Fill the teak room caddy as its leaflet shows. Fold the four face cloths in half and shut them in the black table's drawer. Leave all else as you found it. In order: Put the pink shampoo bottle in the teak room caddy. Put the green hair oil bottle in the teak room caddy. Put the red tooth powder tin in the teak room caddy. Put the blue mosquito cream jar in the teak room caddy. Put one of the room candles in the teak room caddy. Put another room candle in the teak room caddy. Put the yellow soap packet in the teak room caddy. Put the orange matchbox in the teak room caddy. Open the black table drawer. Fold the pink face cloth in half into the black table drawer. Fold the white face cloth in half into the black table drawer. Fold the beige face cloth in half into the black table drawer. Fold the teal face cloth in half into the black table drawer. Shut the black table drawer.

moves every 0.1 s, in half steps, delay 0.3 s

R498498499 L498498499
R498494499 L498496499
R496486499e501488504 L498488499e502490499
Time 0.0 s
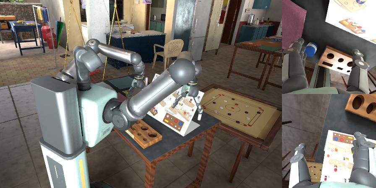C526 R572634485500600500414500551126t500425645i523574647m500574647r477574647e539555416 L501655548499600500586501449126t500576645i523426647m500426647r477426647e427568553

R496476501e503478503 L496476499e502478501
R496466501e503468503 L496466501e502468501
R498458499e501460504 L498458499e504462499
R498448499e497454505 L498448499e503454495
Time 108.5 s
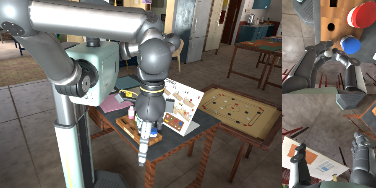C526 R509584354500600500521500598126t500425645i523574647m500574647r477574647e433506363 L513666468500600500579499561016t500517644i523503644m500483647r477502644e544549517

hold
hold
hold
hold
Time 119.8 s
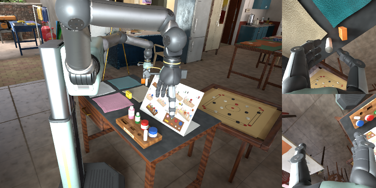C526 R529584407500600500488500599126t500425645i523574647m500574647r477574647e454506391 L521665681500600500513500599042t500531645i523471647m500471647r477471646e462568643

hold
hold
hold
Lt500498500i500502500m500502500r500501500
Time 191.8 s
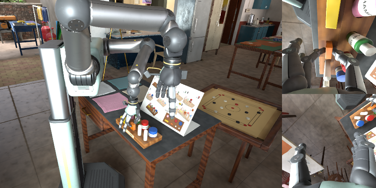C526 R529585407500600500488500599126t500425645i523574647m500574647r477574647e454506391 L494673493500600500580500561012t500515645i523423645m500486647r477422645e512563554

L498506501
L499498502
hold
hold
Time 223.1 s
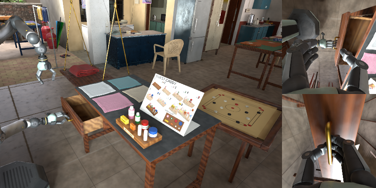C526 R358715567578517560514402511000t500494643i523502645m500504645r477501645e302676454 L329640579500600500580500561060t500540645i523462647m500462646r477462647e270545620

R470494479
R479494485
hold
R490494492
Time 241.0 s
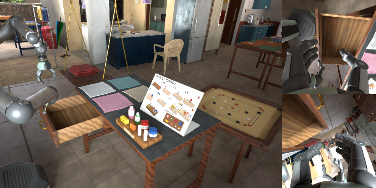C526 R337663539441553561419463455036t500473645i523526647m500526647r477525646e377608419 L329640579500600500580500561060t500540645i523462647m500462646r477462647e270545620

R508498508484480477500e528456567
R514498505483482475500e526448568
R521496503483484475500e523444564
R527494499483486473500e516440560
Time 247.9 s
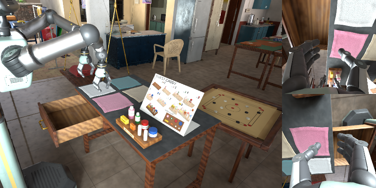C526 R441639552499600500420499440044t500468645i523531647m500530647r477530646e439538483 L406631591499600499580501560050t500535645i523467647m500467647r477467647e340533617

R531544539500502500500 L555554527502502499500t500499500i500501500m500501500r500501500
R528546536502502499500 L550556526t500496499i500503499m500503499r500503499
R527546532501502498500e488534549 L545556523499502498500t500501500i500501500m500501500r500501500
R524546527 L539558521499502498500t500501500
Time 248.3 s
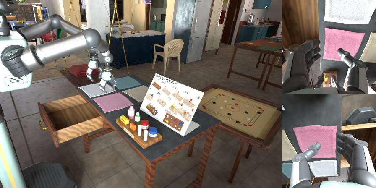C526 R447648561500600499419499441044t500468645i523531647m500530647r477530646e438543491 L417641596499600500581501559045t500532645i523469647m500469647r477469647e348539613

R522546527502502499500 L536560520m500499500
R520550522500504500500e492562539 L532560519502502499500
R518552520e491564536 L529562517e535570466
R516556514 L525564516501502498500e527578470
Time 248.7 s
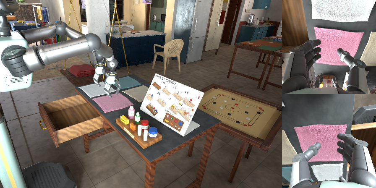C526 R454660569500600500418500443044t500468645i523531647m500530647r477530646e436553503 L429656602499600499582501558044t500532645i523470647m500470646r477470647e359553605

R514554513 L520566513e526582464
R509552510 L513564511e522578457
R506550507e485558522 L506562509500500500500e520572451
R503542503 L504548507e515560455
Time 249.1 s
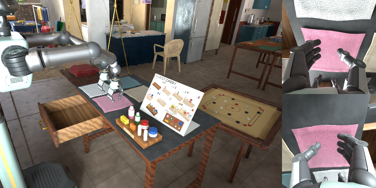C526 R458671572499600499418499443044t500468645i523531647m500530647r477530646e434563508 L435668606500600500583500556045t500532645i523470647m500469646r477470647e364564600

R502530499 L503532503
R500512500 L498516501
hold
hold
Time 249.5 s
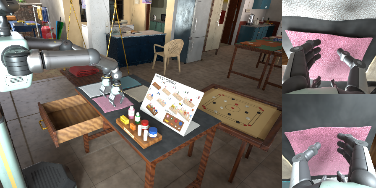C526 R460682574500600500417500444044t500468645i523531647m500530647r477530646e431574513 L437681608499600500583501556045t500532645i523470647m500469646r477470647e368580590

L494496500
hold
hold
L492498500
R499498496 L490496501
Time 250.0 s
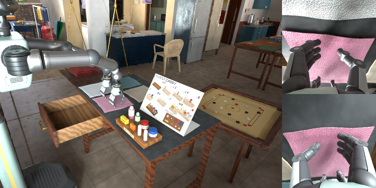C526 R460682574500600500417500443044t500468645i523531647m500530647r477530646e431574513 L438682608500600500583500556045t500532645i523470647m500469646r477470647e368581589

hold
hold
hold
L493500498
R495500497 L493502498
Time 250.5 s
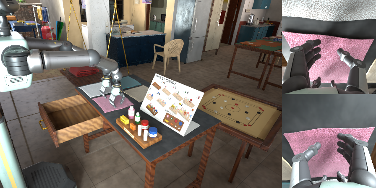C526 R460682574500600500418500443044t500468645i523531647m500530647r477530646e431574513 L437682608500600500583500556045t500532645i523470647m500469646r477470647e368580591

R495502497 L493504498
R498504499 L495504497
R498504499 L496504499
R498504499 L494502500
R498504499 L494502500
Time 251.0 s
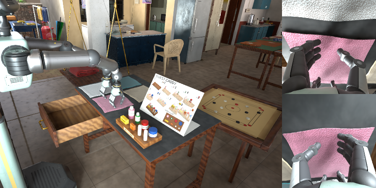C526 R460683573500600500417500444044t500468645i523531647m500530647r477530646e431575513 L437683608500600500583500556045t500532645i523470647m500469646r477470647e368581590

R498504499 L494504500
R498504499 L494506500
R498506499 Lr500499500
Lm500500501
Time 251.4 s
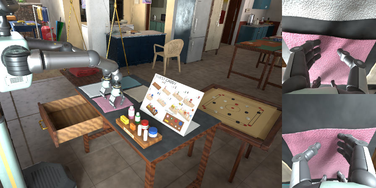C526 R460684574500600500417500444045t500468645i523531647m500530647r477530646e431576513 L437684608500600500583500556045t500532645i523470647m500469646r477470647e368582589

Ri500499500 Li500499500
hold
hold
Rt500502500i500497500m500497500r500498500 Lt500498500i500502500m500503500r500503500
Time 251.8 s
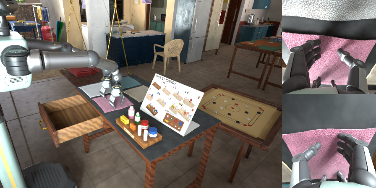C526 R460684574500600500418500443045t500468645i523531647m500530647r477530646e431576514 L437684608500600500583500556045t500532645i523470646m500470646r477470647e368583589

Rt500504500i500495500m500495500r500496500 Lt500495500i500504500m500505500r500505500
hold
Rt500505500i500495500m500495500r500495500 Li500504500m500506500r500505500
Ri500495500m500494500 Lt500495500i500505500m500506500r500505500
Rt500505500i500494500r500495500 Lt500495500m500506500r500506500
Rt500505500m500494499r500495500 L496506501t500495500i500505500m500507499
Rt500505500i500494499m500493499r500495500 Lt500495500i500505500m500507499r500506499
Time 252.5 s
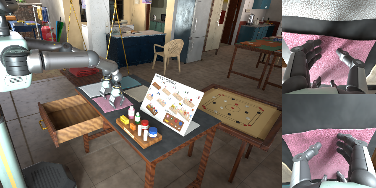C526 R460684573500600499418499443040t500470645i523529647m500528647r477528646e430576514 L437684608500600500583501556040t500530645i523472646m500472647r477472647e368583588

Rt500505500i500498499r500495500 L496504501t500494500i500505500m500507499r500507499
Rt500505500m500494500r500494500 Li500506500m500506500
Rt500506500m500494500 Lt500494500m500506500r500506500
Rm500494499r500498499 L496504501t500493500i500503500m500506500r500506500
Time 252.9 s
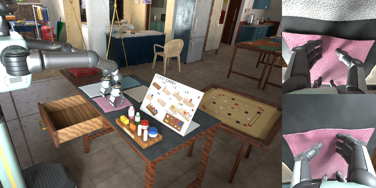C526 R460684573499600499418499443033t500474645i523528647m500525647r477525647e430576514 L437684607500600500583501556033t500527645i523474647m500476647r477474647e368583589

Rt500506499m500493499 Lt500499499i500501499m500507499r500506500
R499504498t500507499m500497499 Lm500507499r500506499
Ri500500501r500499500 Lm500507499r500507499
Rt500506499 Lm500502499
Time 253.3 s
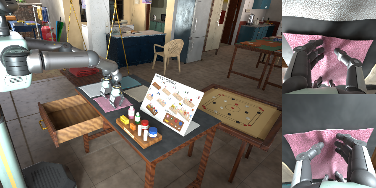C526 R460684573499600500418499443028t500477646i523527646m500523648r477525647e430576514 L437684608500600500583500556025t500523646i523476647m500480648r477480647e368582589

Rt500506500 Lm500502499r500507499
R499506498 Lr500506499
Rt500506500 Lr500503499
Rt500502499i500499499m500498499 Lt500494498i500503499m500505498r500505498
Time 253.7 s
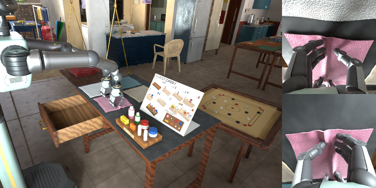C526 R460684573500600500418500443023t500482645i523527647m500522647r477525647e431576514 L437684608499600500583501556023t500523645i523476646m500482647r477484647e368582589

Rt500508497i500494499m500494499r500495499 Lt500486495i500507498m500509497r500509497
R498504499t500516493i500490498m500489497r500491498 Lt500479492i500511497m500513495r500512495
Rt500522489i500487497m500486496r500487496 Lr500511496
R499504498i500489497m500488496r500489497 L496504499i500507499m500508498r500508498
Rt500512494i500492498m500489497r500492498 Lt500491496i500505499m500508498r500506498
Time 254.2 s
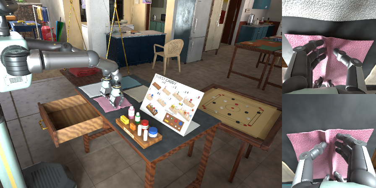C526 R460684573500600500418500443018t500486645i523526647m500522647r477524647e431576514 L437684608500600500583501556012t500515642i523480645m500486645r477488646e368583589

Lm500509498r500507498
R499504496t500510495 L496504499t500490496i500503500
Rt500511495m500489497r500496499 Lm500509497
R499506498i500497500m500488497 Lt500490496i500502500m500510497r500507498
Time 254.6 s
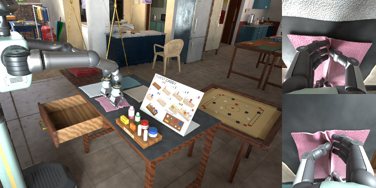C526 R460684574500600500418500443002t500497640i523515644m500517646r477514644e431576514 L437684608500600500583500556002t500509640i523488643m500489645r477494644e368582589

Rr500496499 Lt500490496i500502500
Rt500511494 Lt500489495
Ri500496498m500487496r500495498 Li500502499m500511497r500507497
L496506499i500502499r500508497
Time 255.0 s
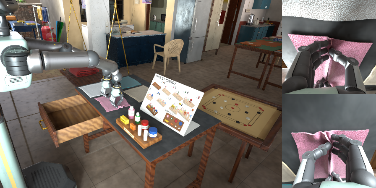C526 R460684574500600500418500443002t500498641i523514644m500518646r477513644e430576514 L437685608500600500583500556001t500508641i523490643m500490645r477495644e368583588

R499504496i500496499 L496504499t500489495m500512497
Li500502500
R499506496r500495499 Lt500488494
Lr500508497
Li500502500m500512496
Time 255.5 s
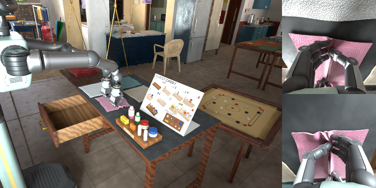C526 R460684574500600500418500443002t500498641i523512644m500518646r477513644e430576514 L437684608500600500583500556001t500508641i523492643m500490646r477496645e368583589

Rt500512494 Lt500487494
L496504501
hold
Rm500486496r500495498 Lm500513496r500509497
L496504499i500502499
Lt500487493r500509496
Lt500486493r500509496
Ri500497499 L496504501
hold
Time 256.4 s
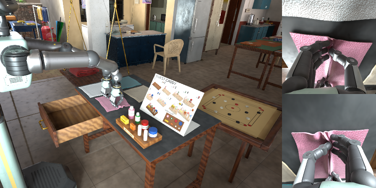C526 R460684574500600500418500443002t500498641i523512644m500518646r477513645e431576514 L437684608500600500583500556000t500508642i523494643m500490646r477496646e368583589

hold
R499490496 L498488499m500514495
R499474496 L499470498
R499456496499502498500t500512493 L498454499i500502500r500508496
R497440497i500497499 L494440500502500499500t500486493
R495434497t500512493m500485495 L491432498
R495434495 L491432498r500507497
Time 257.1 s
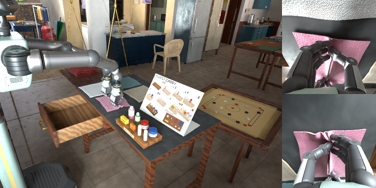C526 R460682574500600500418500443001t500498641i523511644m500518647r477511644e431574513 L437682607500600500583501556000t500508642i523495643m500490647r477498645e368580590

R493434496r500496498 L489432497
R491434496 L485432498r500508497
R486438495r500496499 L481438497
R480448495 L478452495t500486493m500515495
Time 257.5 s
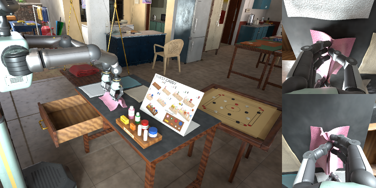C526 R460667573501600500417501444001t500499641i523511644m500518647r477511644e434563509 L437667607500600501583500556000t500507642i523496643m500489647r477499645e366566597

R474464494 L470466497500498500500m500515494
R470478495 L462478497t500485492i500501499m500516494
R458484497 L452484498500498500500
R446484500500498500500t500512493 L442488501i500501500
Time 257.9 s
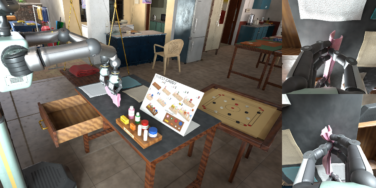C526 R457655573501600500417501444001t500499641i523511644m500518647r477510644e435556505 L434655606500600501583500556000t500508643i523496643m500490647r477500645e361557603

R436488500 L432488501500498500500
R432490499500498500500 L426490501
R428492500 L423492499498498501500r500508496
R428494500500498500500e494492508 L425494499498496501500
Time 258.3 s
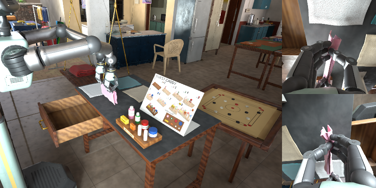C526 R448651573501600500418501443001t500499641i523511644m500518647r477510644e436553503 L424651606500600501582499557000t500508643i523497643m500490648r477499645e351552614

R431496497 L427498498
R435498496498498501500 L431498495
R436500494 L434500494501498502500e461492525
R438502493501498502500e492492510 L438502493
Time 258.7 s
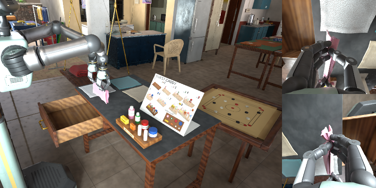C526 R434650573501600500418501442001t500499641i523511644m500518647r477510644e435552503 L410650606501600501581499558000t500508643i523497643m500490648r477500645e342550622

R442504492e487480514 L438504491
R440506491500498500500e489492515 L438506491500498500500
R440506491e492504517 L440506491
R440508491 L439508489
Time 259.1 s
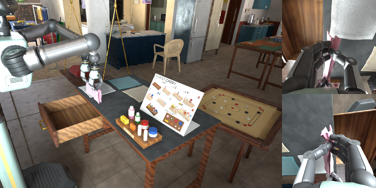C526 R421650572501600500419500441001t500499641i523511644m500518647r477510644e434550504 L396650605500600501581499559000t500508643i523497643m500490648r477500645e332548629

R441510488 L439510489499498502500
R441512488500498500500 L439512489
R445512487 L443512488500498500500
R451512488 L449510488
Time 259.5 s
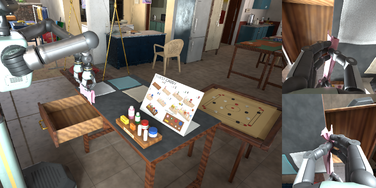C526 R406651570501600500419500441001t500499641i523511644m500518647r477510644e432550508 L381651603501600501580499560000t500508643i523497643m500490648r477500645e321549635

R462508489 L462508489
R475506492500498500500 L475506492
R488504495 L488502495
hold
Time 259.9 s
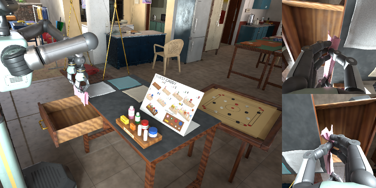C526 R395654568501600500420500440001t500499641i523511644m500518647r477510644e430552512 L370654601501600500580499561000t500508643i523497643m500490648r477500645e314551638

hold
hold
hold
hold
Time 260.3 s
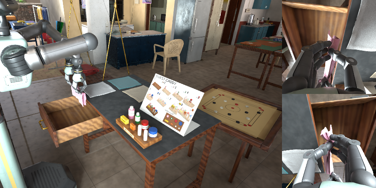C526 R393655568501600500420500440001t500499641i523511644m500518647r477510644e430552512 L368655601500600500580500561000t500508643i523497643m500490648r477500645e313551638

L498498499
hold
hold
hold
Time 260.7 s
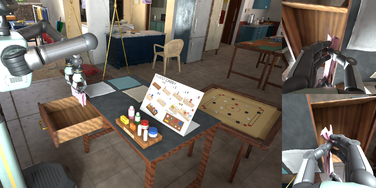C526 R393655568501600500420500440001t500499641i523511644m500518647r477510644e430552512 L368655601500600500580500561000t500508643i523497643m500490648r477500645e313551638

hold
hold
hold
hold
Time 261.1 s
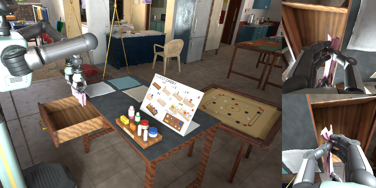C526 R393655568501600500420500440001t500499641i523511644m500518647r477510644e430552512 L367655601500600500580500561000t500508643i523497643m500490648r477500645e313551638

hold
hold
hold
hold
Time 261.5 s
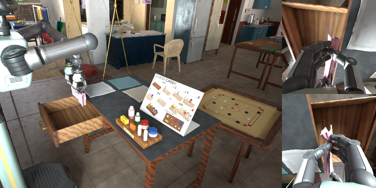C526 R393655568501600500420500440001t500499641i523511644m500518647r477510644e430552512 L367655601500600500580500561000t500508643i523497643m500490648r477500645e313551638

hold
hold
hold
hold
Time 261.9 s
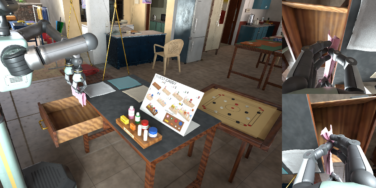C526 R393655568501600500420500440001t500499641i523511644m500518647r477510644e430552512 L367655601500600500580500561000t500508643i523497643m500490648r477500645e313551638

R501512498 L501512498
R504526499 L504526499
R504538501 L504538501
R507544502 L505544503500498500500
R506548498 L505548503e518522497
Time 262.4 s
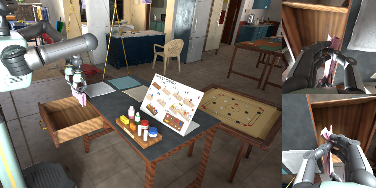C526 R393658568500600500420500440001t500499641i523511644m500518647r477510644e430554513 L368658601500600500580500561000t500508643i523497643m500490648r477500645e314553638

R504548499501500502500e500528506 L504548501e521524494
R503548497 L502546499
R504548499502498499500 L500548500
R501550498 L500550500
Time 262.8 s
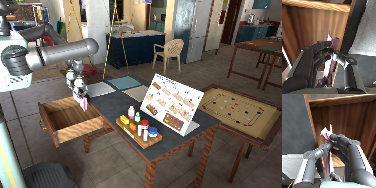C526 R394667569500600499420500440001t500499641i523511644m500518647r477510644e430559514 L369667602500600500579500561000t500508643i523497643m500490648r477500645e316557638

R501550498 L499550498
R501550498 L498550499
R499550496 L498550499
R501548496500500500500 L499548498
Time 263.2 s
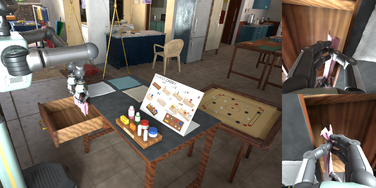C526 R394678569500600500421500439001t500499641i523511644m500518647r477510644e429566516 L370678602500600500579500561000t500508643i523497643m500490648r477500645e319564638

R499546496 L497546497
R494542491 L492540494
R486540485 L484538488
R476536477 L474534480
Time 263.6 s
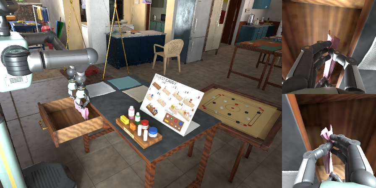C526 R394689569500600500421499439001t500499641i523511644m500518647r477510644e428574517 L369689601500600500579500561000t500508643i523497643m500490648r477500645e322571637

R468532473e493522504 L466532474
R468530471 L464530474e487538499
R468528471 L466530474e485540500
R466528472 L466528474
